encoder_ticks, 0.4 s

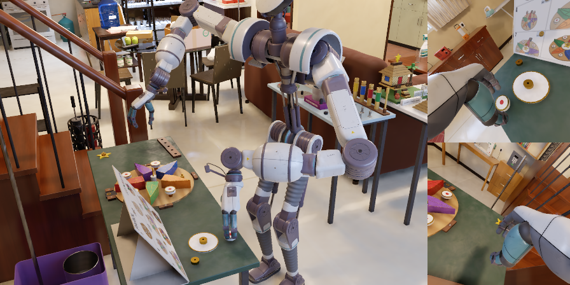R joints 36 105 -60 125 33 -36 82, 445 -562 964, 0 0 -100, 95 -31 0, 54, tips 22 21 153, 30 95 155, 5 96 155. L joints 49 51 -62 114 20 -98 104, 601 290 855, 0 0 -100, -64 -77 0, 66, tips 21 -15 153, 30 -101 154, 6 -101 155. Torso joints 548. Camera 1435 1262 1819, -56 -70 -43, -77 64 -3
2454,3240,1366,3475,2421,1638,2977,54,22,21,153,30,95,155,5,96,155,2611,2623,1341,3339,2277,936,3231,66,21,-15,153,30,-101,154,6,-101,155,548

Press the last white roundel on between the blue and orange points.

2454,3240,1367,3474,2423,1638,2977,55,22,21,153,30,95,155,5,95,155,2608,2622,1339,3336,2274,940,3232,65,21,-17,153,30,-100,154,6,-99,155,548
